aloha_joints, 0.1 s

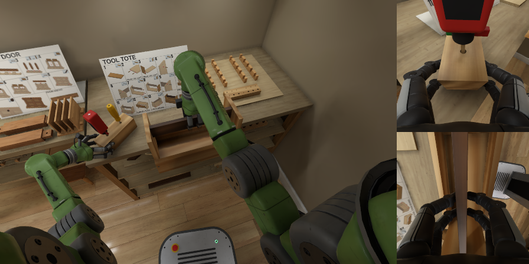R joints -19 0 90 22 56 -142 -115, 525 -41 994, 1 0 -100, -98 -18 -1, 9, tips 18 -12 146, 18 13 146, -18 13 145, -18 -12 146. L joints 41 7 28 51 83 -95 31, 584 366 819, 64 -51 -58, -62 -78 0, 63, tips 18 39 146, 18 -40 146, -18 -40 146, -18 39 146. Torso joints 720. Base. Camera 106 -6 1555, 55 -8 -83, -13 -99 0
[0.714, 0.130, 0.491, 0.882, 1.457, -1.654, 0.546, 0.50, 0.018, 0.039, 0.146, 0.018, -0.040, 0.146, -0.018, -0.040, 0.146, -0.018, 0.039, 0.146, -0.337, -0.007, 1.566, 0.376, 0.974, -2.487, -2.008, 0.07, 0.018, -0.012, 0.146, 0.018, 0.013, 0.146, -0.018, 0.013, 0.145, -0.018, -0.012, 0.146, 0.720, 0.000, 0.000, 0.000]

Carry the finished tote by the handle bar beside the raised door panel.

[0.643, 0.141, 0.492, 0.862, 1.464, -1.662, 0.535, 0.38, 0.019, 0.000, 0.132, 0.018, 0.017, 0.120, -0.018, 0.016, 0.121, -0.018, -0.015, 0.121, -0.316, -0.021, 1.583, 0.386, 0.999, -2.519, -2.005, 0.00, 0.018, 0.025, 0.121, 0.018, -0.034, 0.109, -0.018, -0.033, 0.109, -0.018, 0.035, 0.108, 0.721, 0.000, 0.000, 0.000]
